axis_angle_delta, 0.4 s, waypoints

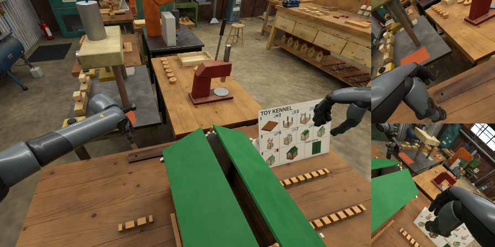R 475 -375 452, 0 1 -100, 90 43 0, 22, tips 16 27 124, 25 66 124, 6 66 125, -14 66 121. L 680 246 201, -18 -26 -95, -91 -33 26, 72, tips 17 -2 124, 28 -91 125, 6 -91 125, -17 -91 121. Base. Head 0 43. Camera 133 0 777, 73 0 -68, 0 -100 0

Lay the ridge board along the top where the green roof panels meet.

right position: 0.0 0.0 0.0; gripper: 2.2; thumb: 0.0 0.0 0.0; index: 0.0 0.0 0.0; middle: 0.0 0.0 0.0; ring: 0.0 0.0 0.0
left position: 1.8 2.1 -14.9; rotation: 0.66 -0.70 -0.29 17.4; gripper: 7.2; thumb: 0.0 -0.1 0.0; index: 0.0 0.0 0.0; middle: 0.0 0.0 0.0; ring: 0.0 0.0 0.0
base: 0.0 0.0 0.0
